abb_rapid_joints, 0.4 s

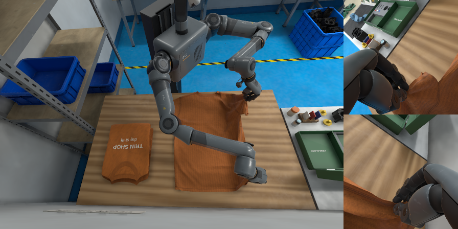R joints 55 48 -44 68 74 -61 -10, 729 -264 101, -6 -4 -100, 84 54 -7, 0, tips 18 44 121, 24 58 125, 6 55 124, -13 50 121. L joints 70 51 -64 130 59 -104 108, 486 46 201, -15 -6 -99, -92 -36 16, 0, tips 16 -45 120, 24 -56 124, 6 -54 124, -13 -50 121. Torso joints 594. Base. Camera 565 -568 957, -38 30 -87, 73 68 -8
T_ROB_R: MoveAbsJ [55.3,47.6,-44.2,67.6,73.9,-60.9,-10.3], vmax, fine, tool0;
T_ROB_R: g_MoveTo 0.0;
T_ROB_R: Set_thumb [17.6,44.2,121.1];
T_ROB_R: Set_index [24.5,58.1,125.2];
T_ROB_R: Set_middle [5.6,55.4,124.3];
T_ROB_R: Set_ring [-12.9,50.3,121.2];
T_ROB_L: MoveAbsJ [69.7,51.3,-63.9,129.8,58.8,-103.9,107.8], vmax, fine, tool0;
T_ROB_L: g_MoveTo 0.0;
T_ROB_L: Set_thumb [15.7,-44.9,120.3];
T_ROB_L: Set_index [24.3,-56.1,124.4];
T_ROB_L: Set_middle [5.6,-54.5,123.6];
T_ROB_L: Set_ring [-12.8,-49.9,121.3];
Set_torso [594.0];
Set_base [0.0,0.0,0.0];

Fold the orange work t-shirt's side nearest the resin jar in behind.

T_ROB_R: MoveAbsJ [53.1,51.0,-42.7,71.7,76.0,-62.1,-12.1], vmax, fine, tool0;
T_ROB_R: Set_thumb [22.8,75.6,101.8];
T_ROB_R: Set_index [22.5,32.4,113.0];
T_ROB_R: Set_middle [5.6,43.8,118.0];
T_ROB_R: Set_ring [-13.0,50.8,121.2];
T_ROB_L: MoveAbsJ [78.3,49.0,-68.3,132.3,67.3,-104.9,119.5], vmax, fine, tool0;
T_ROB_L: Set_thumb [21.9,-74.9,102.2];
T_ROB_L: Set_index [22.4,-32.5,112.4];
T_ROB_L: Set_middle [5.6,-44.4,118.5];
T_ROB_L: Set_ring [-13.1,-50.6,121.3];
